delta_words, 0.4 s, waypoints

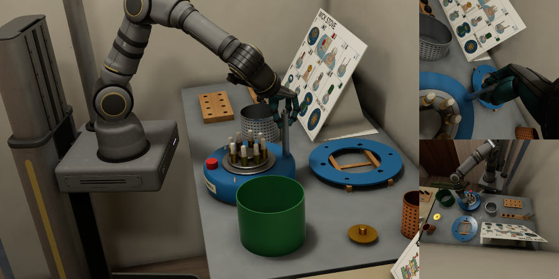R 122 582 1169, 0 100 0, 85 0 53, 9, tips 12 27 104, 20 47 105, 6 51 105. Base. Camera 734, -5 46 89, 99 10 0

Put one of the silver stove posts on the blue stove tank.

R down 2 cw 45 tipleft 1 close 9t501518494i498493497m499489495 B500500500
